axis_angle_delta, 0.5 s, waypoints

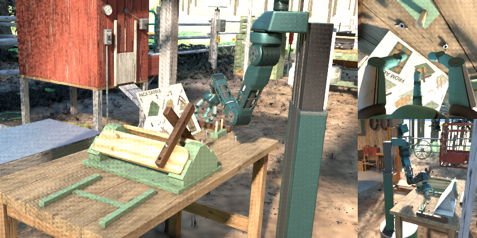R 314 -431 101, 35 -9 -93, 27 96 1, 54, tips 0 -36 153, 31 18 152, -31 18 153. Base. Camera 332 1776 641, 5 -97 -25, -100 -6 4

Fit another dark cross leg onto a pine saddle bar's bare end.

position: 0.0 0.0 0.0; gripper: 5.5; thumb: 0.0 0.0 0.0; index: 0.0 0.0 0.0; middle: 0.0 0.0 0.0
base: 10.4 -1.2 -13.1
